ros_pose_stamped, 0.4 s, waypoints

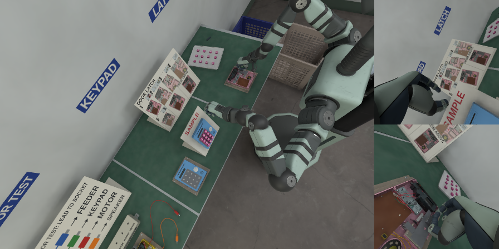R 509 -108 36, 1 0 -100, 100 0 1, 0, tips 14 33 89, 16 42 90, 5 37 55, -8 34 49. L 494 352 283, 49 15 -86, -86 20 -46, 11, tips 13 -23 104, 12 -56 105, 5 -36 62, -8 -34 55. Base. Camera 268 663 1093, 33 -24 -91, -86 -48 -19
right_pose: {position: {x: 0.5088, y: -0.1080, z: 0.0360}, orientation: {x: 0.708, y: 0.706, z: 0.004, w: 0.001}}
right_gripper: {position: 0.0000}
right_thumb: {thumb_x: 0.0144, thumb_y: 0.0332, thumb_z: 0.0890}
right_index: {index_x: 0.0163, index_y: 0.0420, index_z: 0.0899}
right_middle: {middle_x: 0.0053, middle_y: 0.0367, middle_z: 0.0550}
right_ring: {ring_x: -0.0083, ring_y: 0.0341, ring_z: 0.0492}
left_pose: {position: {x: 0.4938, y: 0.3525, z: 0.2834}, orientation: {x: -0.622, y: 0.736, z: -0.105, w: 0.246}}
left_gripper: {position: 0.0107}
left_thumb: {thumb_x: 0.0128, thumb_y: -0.0229, thumb_z: 0.1042}
left_index: {index_x: 0.0125, index_y: -0.0561, index_z: 0.1051}
left_middle: {middle_x: 0.0052, middle_y: -0.0363, middle_z: 0.0618}
left_ring: {ring_x: -0.0081, ring_y: -0.0336, ring_z: 0.0551}
base: {forward: 0.0000, left: 0.0000, turn_left: 0.000}

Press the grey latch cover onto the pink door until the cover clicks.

right_pose: {position: {x: 0.4951, y: -0.1139, z: 0.0635}, orientation: {x: 0.708, y: 0.706, z: 0.004, w: 0.002}}
right_gripper: {position: 0.0033}
right_thumb: {thumb_x: 0.0144, thumb_y: 0.0257, thumb_z: 0.0907}
right_index: {index_x: 0.0148, index_y: 0.0526, index_z: 0.0910}
right_middle: {middle_x: 0.0053, middle_y: 0.0362, middle_z: 0.0583}
right_ring: {ring_x: -0.0083, ring_y: 0.0339, ring_z: 0.0540}
left_pose: {position: {x: 0.4921, y: 0.3527, z: 0.2839}, orientation: {x: -0.622, y: 0.735, z: -0.106, w: 0.247}}
left_gripper: {position: 0.0105}
left_thumb: {thumb_x: 0.0129, thumb_y: -0.0227, thumb_z: 0.1042}
left_index: {index_x: 0.0123, index_y: -0.0559, index_z: 0.1050}
left_middle: {middle_x: 0.0051, middle_y: -0.0362, middle_z: 0.0617}
left_ring: {ring_x: -0.0081, ring_y: -0.0336, ring_z: 0.0552}
base: {forward: -0.0002, left: 0.0000, turn_left: 0.000}
